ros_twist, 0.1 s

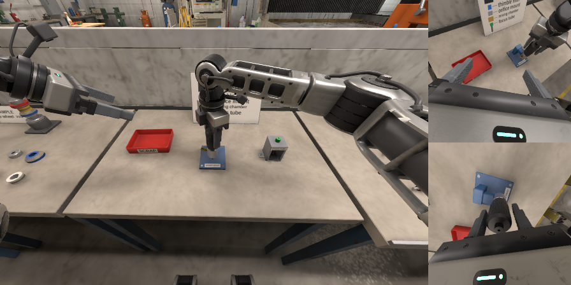R 465 5 131, 1 0 -100, -89 -45 -1, 52. L 439 241 268, 53 -52 -67, -69 -72 0, 110. Base. Head 0 45. Camera 121 0 454, 71 0 -71, 0 -100 0

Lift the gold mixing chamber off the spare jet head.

right_twist: {linear: {x: 0.000, y: 0.000, z: 0.000}, angular: {x: 0.00, y: 0.04, z: -0.06}}
right_gripper: {position: 0.052}
left_twist: {linear: {x: 0.000, y: 0.000, z: 0.000}, angular: {x: 0.00, y: 0.00, z: 0.00}}
left_gripper: {position: 0.110}
cmd_vel: {linear: {x: 0.000, y: 0.000}, angular: {z: 0.00}}
head: {pan: 0.00, tilt: 0.00}
